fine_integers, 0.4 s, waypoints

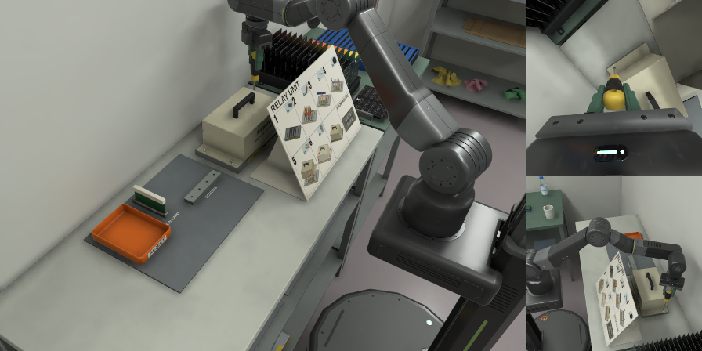R 728 -264 196, -1 0 -100, -87 50 1, 31. Base. Camera 74 901 934, 34 -66 -68, -87 -50 5
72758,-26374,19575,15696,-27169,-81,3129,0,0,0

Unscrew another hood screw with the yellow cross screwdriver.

72913,-26348,19375,25650,-18127,-123,2203,2,0,-2
